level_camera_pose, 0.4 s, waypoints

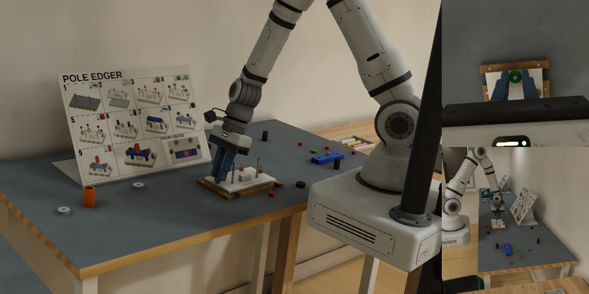R 43 568 1428, -23 96 -19, -63 0 77, 21. Base. Camera 614, 3 33 95, 100 -8 0
R511642607477596481437500577021 B500500500

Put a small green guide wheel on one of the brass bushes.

R511642607477596482437500577036
